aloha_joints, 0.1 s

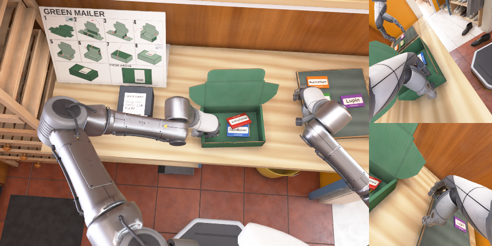R joints 22 36 -35 116 20 -80 42, 606 -217 100, -1 0 -100, 99 13 -1, 64, tips 12 11 134, 25 90 136, 7 91 135, -11 91 131. L joints 67 53 -101 116 62 -28 1, 505 106 38, -1 9 -100, -10 99 9, 0, tips 17 -35 122, 20 -55 123, 7 -48 68, -11 -47 61. Torso joints 818. Base. Camera 128 144 1246, 33 3 -94, 7 -100 -1
[1.161, 0.930, -1.761, 2.028, 1.081, -0.491, 0.023, 0.00, 0.017, -0.035, 0.122, 0.020, -0.055, 0.123, 0.007, -0.048, 0.068, -0.011, -0.047, 0.061, 0.383, 0.637, -0.604, 2.026, 0.343, -1.399, 0.741, 0.61, 0.012, 0.011, 0.134, 0.025, 0.090, 0.136, 0.007, 0.091, 0.135, -0.011, 0.091, 0.131, 0.818, 0.000, 0.000, 0.000]

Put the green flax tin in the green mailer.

[1.163, 0.928, -1.762, 2.028, 1.082, -0.495, 0.024, 0.00, 0.016, -0.057, 0.113, 0.024, -0.035, 0.108, 0.007, -0.048, 0.068, -0.011, -0.046, 0.061, 0.390, 0.698, -0.547, 1.948, 0.432, -1.304, 0.662, 0.62, 0.012, 0.010, 0.134, 0.025, 0.091, 0.136, 0.007, 0.091, 0.135, -0.011, 0.091, 0.131, 0.818, 0.000, 0.000, 0.000]
